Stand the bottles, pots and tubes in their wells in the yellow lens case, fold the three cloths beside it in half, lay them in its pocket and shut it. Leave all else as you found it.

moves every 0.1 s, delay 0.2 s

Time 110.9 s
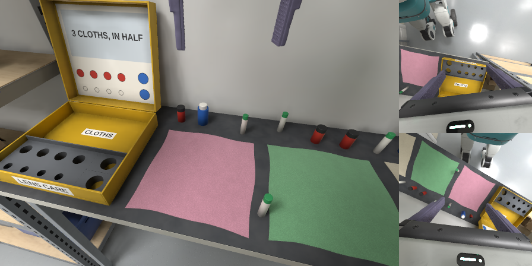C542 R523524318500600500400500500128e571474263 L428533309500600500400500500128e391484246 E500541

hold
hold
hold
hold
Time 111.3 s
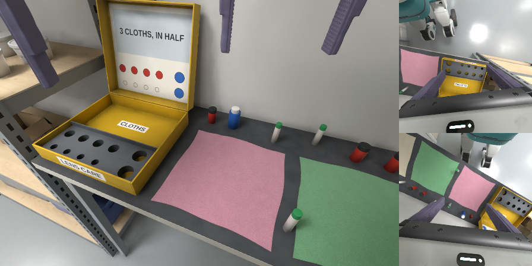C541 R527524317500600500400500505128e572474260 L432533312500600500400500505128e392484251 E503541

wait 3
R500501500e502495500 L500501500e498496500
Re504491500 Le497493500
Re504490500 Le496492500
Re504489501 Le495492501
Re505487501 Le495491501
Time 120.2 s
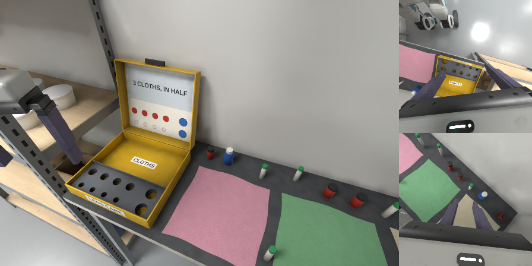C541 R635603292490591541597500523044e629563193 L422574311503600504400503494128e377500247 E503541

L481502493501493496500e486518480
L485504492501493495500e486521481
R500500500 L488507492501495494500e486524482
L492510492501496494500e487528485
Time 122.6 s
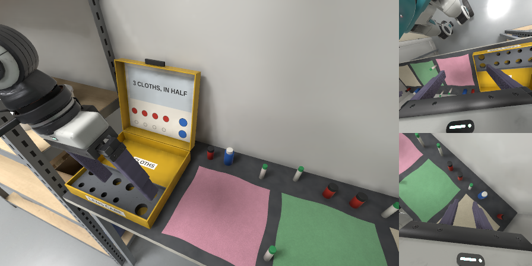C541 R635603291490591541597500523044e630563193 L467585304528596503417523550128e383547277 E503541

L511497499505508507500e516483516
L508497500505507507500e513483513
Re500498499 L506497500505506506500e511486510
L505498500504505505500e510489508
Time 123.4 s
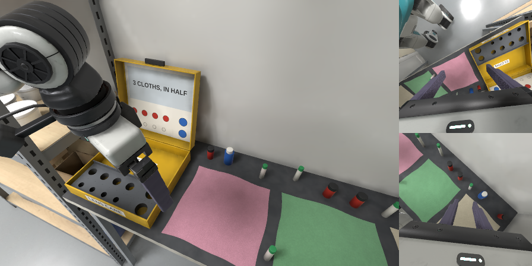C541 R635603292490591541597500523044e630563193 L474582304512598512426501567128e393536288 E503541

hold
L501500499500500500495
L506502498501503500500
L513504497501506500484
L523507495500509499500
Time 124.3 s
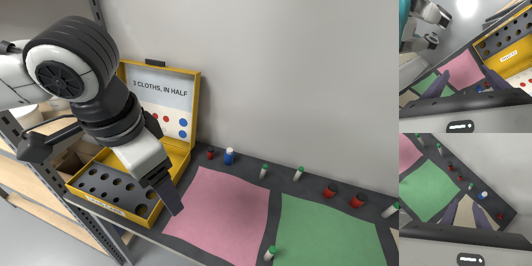C541 R635603291490591541597500523044e630563193 L485586301514598511438500578098e405538295 E503541

L542514490501517498486
L542514490501517498500
L543513490501517497486
L543513491501517497500
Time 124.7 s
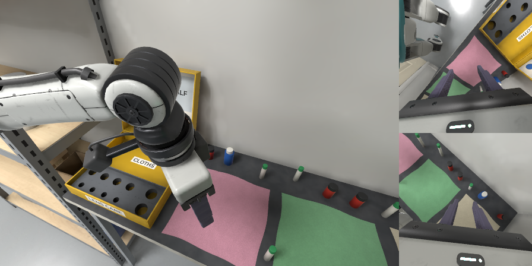C541 R635603291490591541597500523044e630563193 L504592297519598508460500592070e420541301 E503541

L542514491501516498486
L542515490500516498500
L541516490500516498493
L538524491500513498500
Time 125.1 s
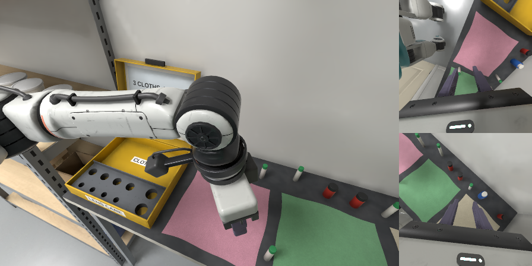C541 R635603291490591541597500523044e630563193 L523598293523597503485500599042e437545303 E503541

L533532493500509498500
L524532495501505498500e519515496
L515527497e511511497
L509520498
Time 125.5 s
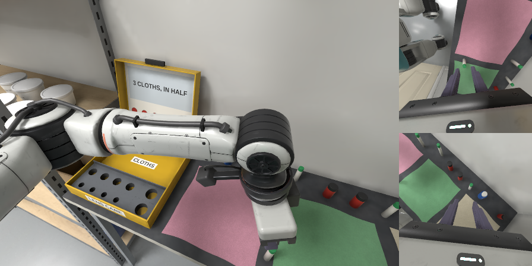C541 R635603291490591541597500523044e630563193 L539610289525597499503501600035e449552302 E503541

L505513499
L502506500
hold
hold
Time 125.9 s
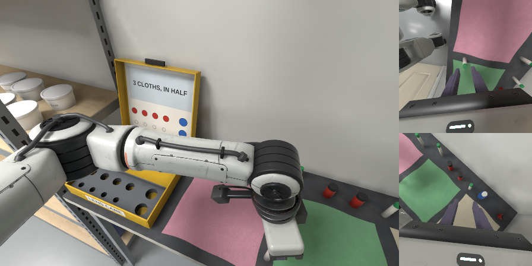C541 R635603291490591541597500523044e630563193 L543618288526597499503500600035e451555301 E503541

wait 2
L500504500
L500509500
L500515500
L500519500
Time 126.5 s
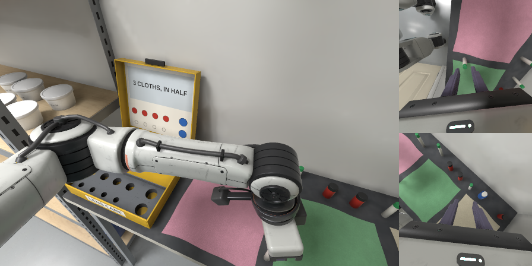C541 R635603291490591541597500523044e630563193 L543619288526597499503500600035e451556301 E503541

L501518500
L501516500500501500500
L500512499
L500508499
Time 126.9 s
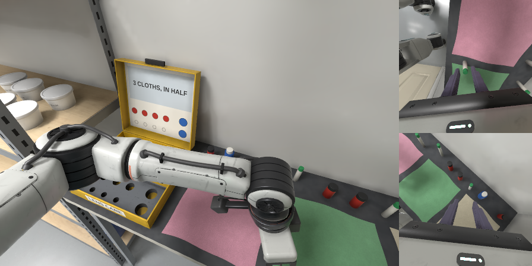C541 R635603291490591541597500523044e630563193 L543627288526597499503500600035e451560300 E503541

L500504500
hold
hold
L500500500500500500496
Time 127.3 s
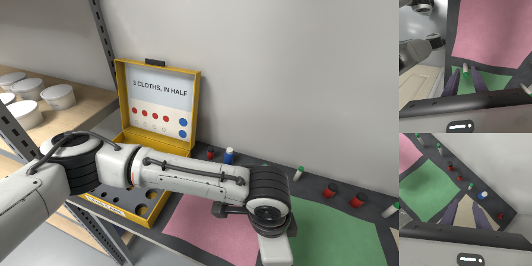C541 R635603291490591541597500523044e630563193 L543630288526597499504500600035e451561300 E503541

hold
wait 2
L500500500500500500496
hold
L500500500500500500496
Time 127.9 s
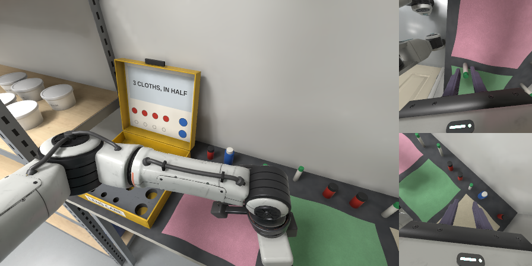C541 R635603291490591541597500523044e630563193 L543630288526597499504500600027e451561300 E503541

hold
L500500500500500500496
hold
L500500500500500500496
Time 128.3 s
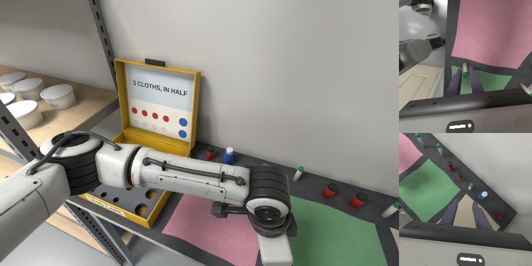C541 R635603291490591541597500523044e630563193 L543630288526597499504500600019e451561300 E503541

hold
L500500500500500500496
hold
hold
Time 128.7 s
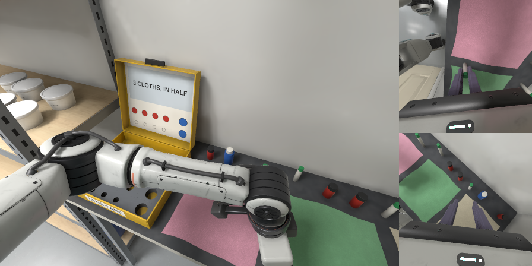C541 R635603291490591541597500523044e630563193 L543630288526597499504500600014e451561300 E503541

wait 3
L500492500
L500483500
L500473500
L497466501500499500500
L485466506500495500500e486480506
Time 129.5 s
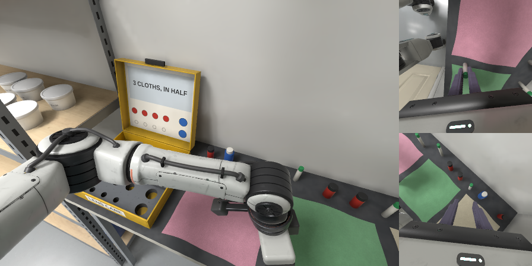C541 R635603291490591541597500523044e630563193 L543625288526597499504500600014e451558301 E503541

L472471510499491500500
L461482514499488500500
L455492516500487501500
L453497517500486501500
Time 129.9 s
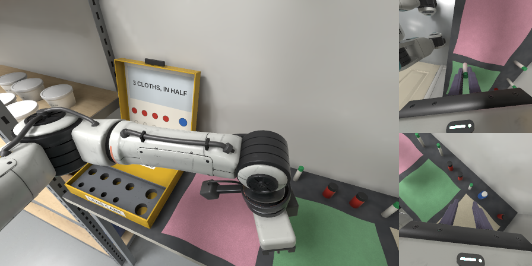C541 R635603291490591541597500523044e630563193 L534611291527596502494500600014e440551303 E503541

L454499517499486501500
L454500517499486501500
L453501517500486501500
L453501517500486500500e455495484
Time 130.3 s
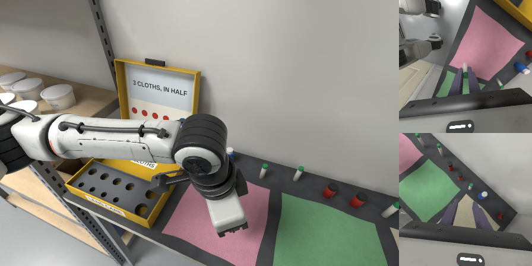C541 R635602291490591541597500523044e630563193 L514609299525597507473500596014e419551300 E503541

L453500517500486500500
L453499517500486501500
L453500517500485501500
L453500517500485501500
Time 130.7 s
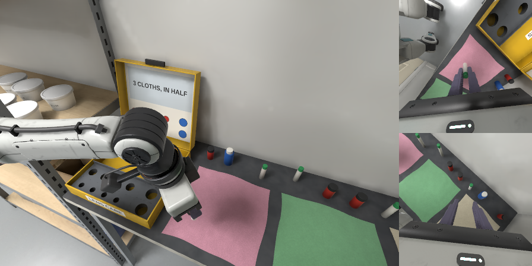C541 R635603291490591541597500523044e630563193 L493610306523596512453500588014e400550291 E503541

L453500516500486500500
L453500517500486500500
L453500517500486501500
L453500517500486501500
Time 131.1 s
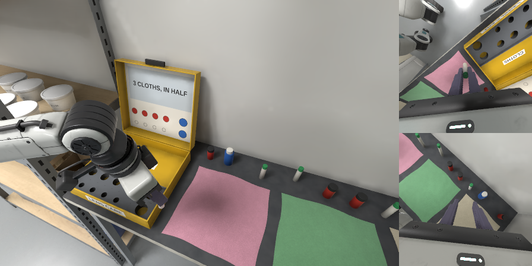C541 R635603291490591541597500523044e630563193 L472610314520596517434500575014e384549279 E503541

L453500517500486501500
L453499516500486500500
L453499516500485500500
L453500517500485501500e486492478
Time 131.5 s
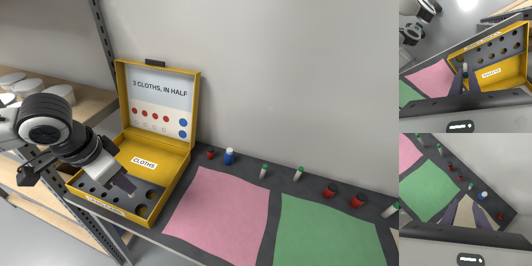C541 R635603291490591541597500523044e630563193 L451609321516597521420500559014e375547267 E503541

L452501517500486501500
L454506516500486500500
L458512514500487500500
L471519510500491501500
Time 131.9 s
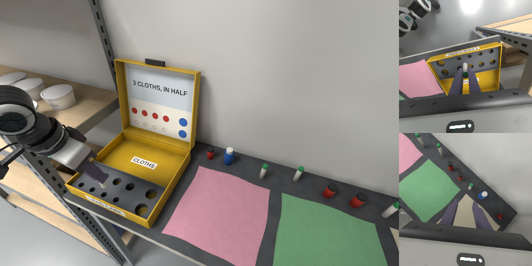C541 R635603291490591541597500523044e630563193 L429610328511597523408500540014e369545258 E503541

L486524505501496501500
L496521501
L499514500
L500506500
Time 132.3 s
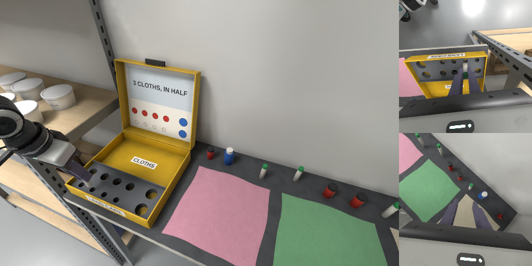C541 R635603291490591541597500523044e630563193 L419618332508597525405500530014e369546255 E503541

L501502500
hold
hold
hold
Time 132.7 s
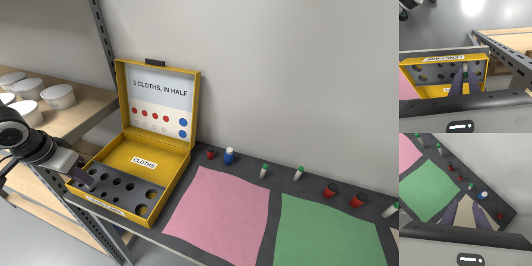C541 R635603291490591541597500523044e630563193 L419621332508597525405500530014e369547255 E503541

hold
L501501500
L501502501
L500504500
L500504500
L500504500
L500505500
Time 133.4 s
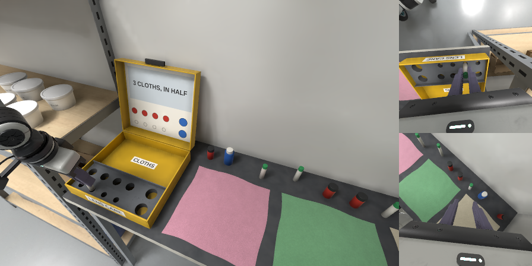C541 R635603291490591541597500523044e630563193 L419622332508597525405500530014e369547256 E503541

L499505500
L500505500
L500506500
L500506500
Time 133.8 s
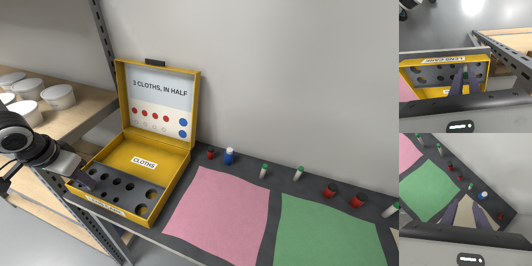C541 R635603291490591541597500523044e630563193 L419624332508597525405500530014e369548256 E503541

L500506500
L500505500
L500504500
hold
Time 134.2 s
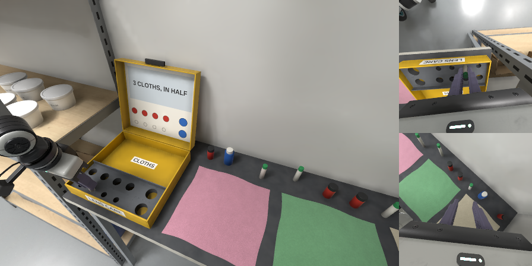C541 R635603291490591541597500523044e630563193 L419627332508597525405500530014e369549256 E503541

L500501500
hold
hold
L500500500500500500510
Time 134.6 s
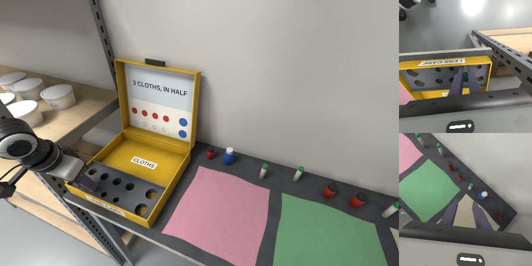C541 R635603291490591541597500523044e630563193 L419628332508597525405500530014e369549256 E503541

L500500500500500500508
hold
hold
hold
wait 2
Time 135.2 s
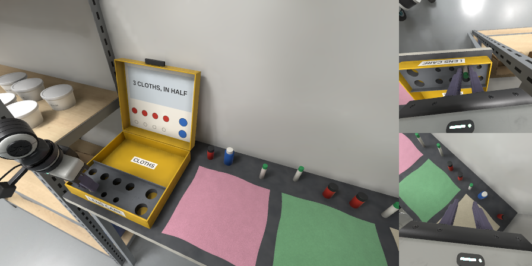C541 R635603291490591541597500523044e630563193 L419628332508597525405500530022e369549256 E503541

hold
L500492500
L502484500
L508475501500501500500
L516472502500503500500
L531478504502506499500e508496517
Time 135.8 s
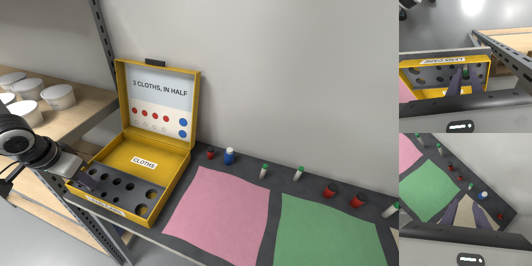C541 R635603291490591541597500523044e630563193 L420623332508596525405500530022e369548256 E503541

L545488505503508499503
L551494506503508499500
L553496506502509498500
L552496506503510498500
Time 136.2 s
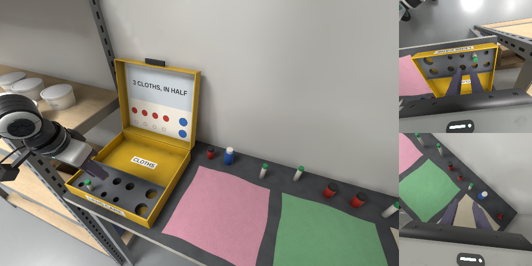C541 R635602291490591541597500523044e630563193 L438614334512595528409499540022e374547266 E503541

L552496507503509498503
L552496506503509498500e525504528
L552496506503509498500e525502526
L552496506503509498500e528501526
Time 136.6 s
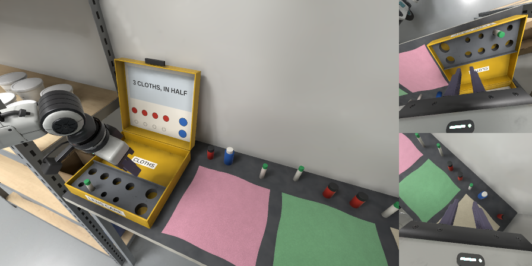C541 R635602291490591541597500523044e630563193 L459613337517594529414500552027e385550279 E503541

L552497506503509497500
L552496506503509497500
L552496505503510498503
L552496505503510498500
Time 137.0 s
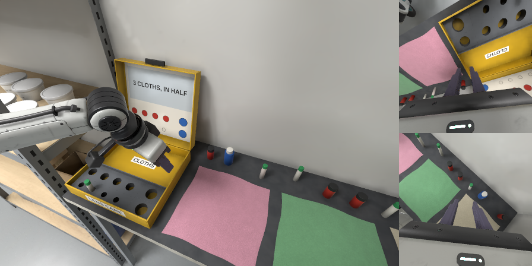C541 R635603291490591541597500523044e630563193 L482611339524592530422500563027e398552290 E503541

L552496506503509497504
L552496506502509497500e537500515
L552496505502509497500e537498513
L552495505503509497500
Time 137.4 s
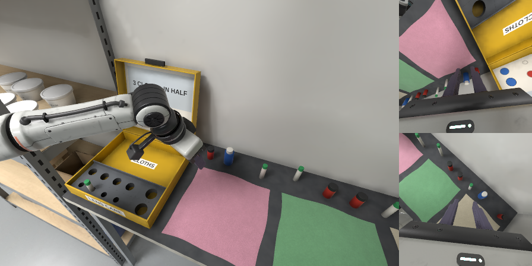C541 R635603291490591541597500523044e630563193 L505610342532590529432500574031e415553298 E503541

L552496505503509497500
L552496505502509496503
L552497505502509496500
L552499506502509497500
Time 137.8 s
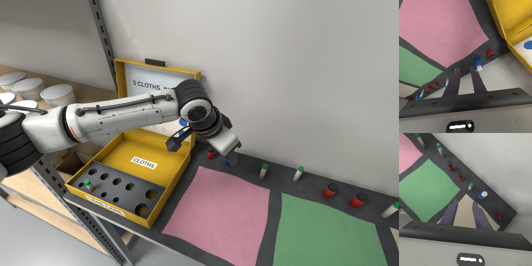C541 R635603291490591541597500523044e630563193 L529608344539588527444500583034e433553302 E503541

L549503506502508497500
L536512506502506497500
L520520506502503498500e519508496
L508520505501501499500e509507497
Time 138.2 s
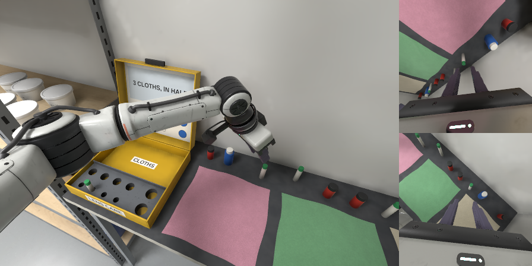C541 R635603291490591541597500523044e629563193 L552610347547586523456500590034e451555301 E503541

L502514503
L500507502
hold
hold
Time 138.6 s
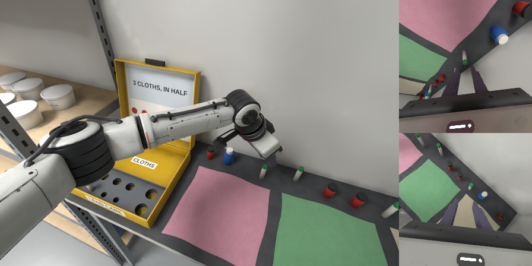C541 R635603291490591541597500523044e630563193 L554616348547585523457500590034e454557300 E503541

hold
hold
L500504500
L500508500
L501513500
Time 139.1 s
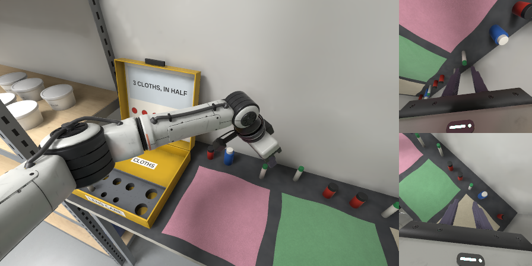C541 R635603291490591541597500523044e630563193 L554617349548585523456500590034e454558300 E503541

L501516500
L500516500
L500515500
L500511500
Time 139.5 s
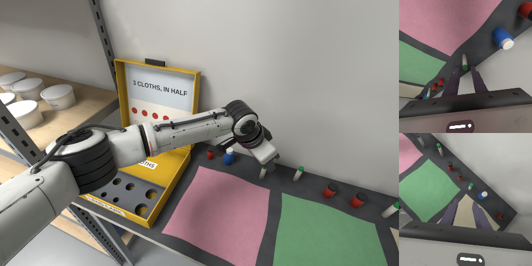C541 R635603291490591541597500523044e630563193 L554623348547585523456500590034e455561299 E503541

L500507500
hold
hold
L500500500500500500496
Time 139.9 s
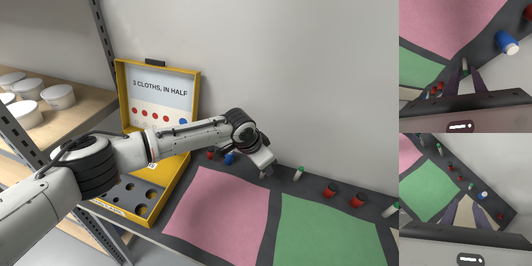C541 R635603291490591541597500523044e630563193 L554626348548585523456500590034e456563298 E503541

hold
hold
hold
L500500500500500500496
hold
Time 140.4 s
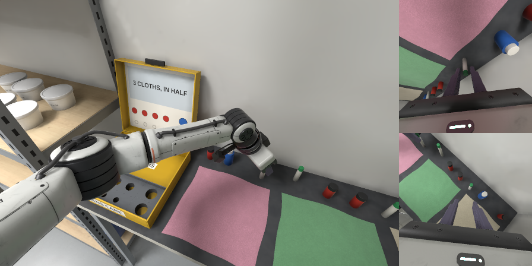C541 R635603291490591541597500523044e630563193 L554626348548585523456500590030e456563298 E503541

L500500500500500500496
hold
L500500500500500500496
hold
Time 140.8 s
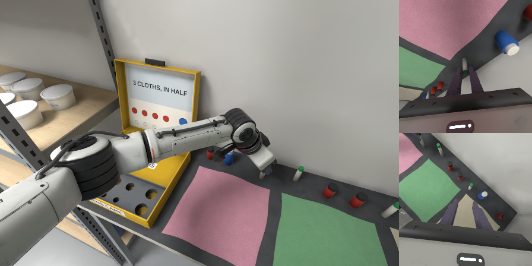C541 R635603291490591541597500523044e630563193 L554626348548585523456500590022e456563298 E503541

L500500500500500500496
hold
L500500500500500500496
hold
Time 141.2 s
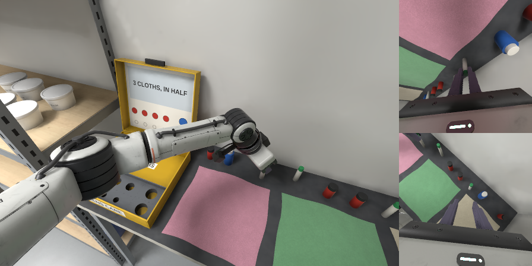C541 R635603291490591541597500523044e630563193 L554626348548585523456500590014e456563298 E503541

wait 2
L500492500
L500483500
L500472500
L498464500500499500500e494480506
L487463500500495500500e484478508
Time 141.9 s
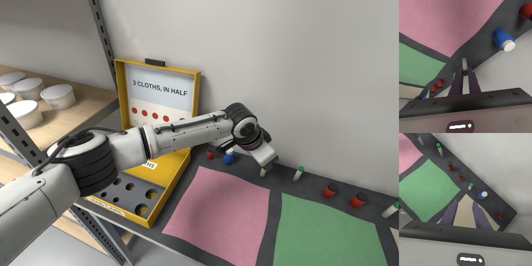C541 R635603291490591541597500523044e630563193 L554619348548585523456500590014e455560299 E503541

L476467499500489500500
L468479499500485500500
L463491499499483500500
L461498500499483500500
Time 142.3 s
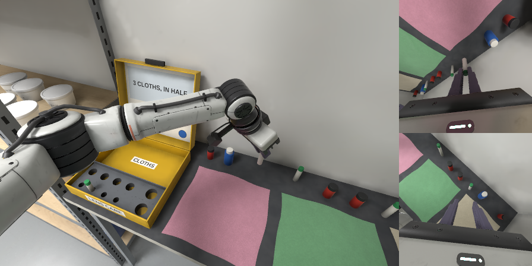C541 R635603291490591541597500523044e630563193 L545606348544585531443499582014e445552302 E503541

L461500500500483500500
L461501498500482500500
L461501498499482501500
L461501499499482501500e478497497
